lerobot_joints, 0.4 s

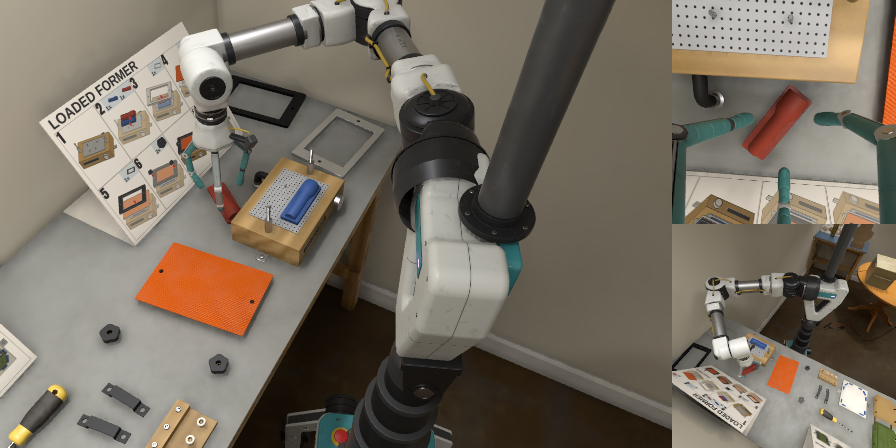R joints 77 80 -83 108 -95 84 165, 422 -383 54, -1 0 -100, 73 69 -1, 82, tips 0 -47 199, 41 23 199, -41 24 200. Torso joints 349. Base. Camera 186 442 930, -2 -66 -75, -99 -7 9
{"j1.pos": 77.0, "j2.pos": 79.8, "j3.pos": -83.3, "j4.pos": 108.2, "j5.pos": -95.5, "j6.pos": 83.6, "j7.pos": 165.3, "grip.pos": 47, "thumb_x.pos": 0.0, "thumb_y.pos": -47.2, "thumb_z.pos": 199.5, "index_x.pos": 40.8, "index_y.pos": 23.4, "index_z.pos": 199.3, "middle_x.pos": -40.9, "middle_y.pos": 23.7, "middle_z.pos": 199.6, "t1.pos": 348.8, "forward.pos": 0.0, "left.pos": 0.0, "turn_left.pos": 0.0}

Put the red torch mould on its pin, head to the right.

{"j1.pos": 76.6, "j2.pos": 80.0, "j3.pos": -83.5, "j4.pos": 108.4, "j5.pos": -96.0, "j6.pos": 82.5, "j7.pos": 167.1, "grip.pos": 47, "thumb_x.pos": 0.0, "thumb_y.pos": -46.8, "thumb_z.pos": 199.6, "index_x.pos": 40.2, "index_y.pos": 23.0, "index_z.pos": 199.5, "middle_x.pos": -40.6, "middle_y.pos": 23.8, "middle_z.pos": 199.7, "t1.pos": 348.8, "forward.pos": 0.0, "left.pos": 0.0, "turn_left.pos": 0.0}
